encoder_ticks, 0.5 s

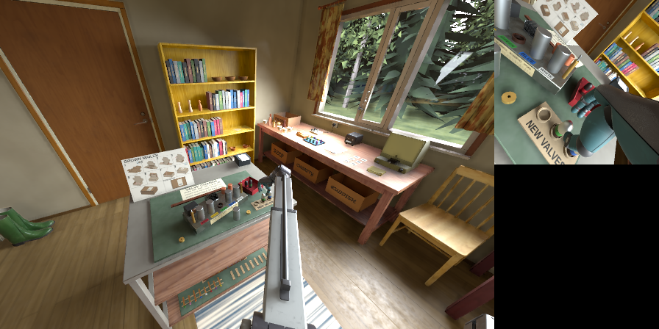R joints 50 91 196 31 -70 -60, 598 -491 101, 0 0 -100, 100 9 0, 37, tips 15 22 122, 24 74 123, 6 74 123, -9 32 78, -18 32 70. Torso joints 588. Base. Camera 24 113 798, 67 -54 -51, -63 -78 0
2612,3080,196,2406,1251,1363,37,15,22,122,24,74,123,6,74,123,-9,32,78,-18,32,70,588,0,0,2048

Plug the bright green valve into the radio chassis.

2613,3050,196,2412,1277,1346,21,15,28,122,24,60,122,6,64,123,-9,31,77,-18,33,70,588,0,0,2048
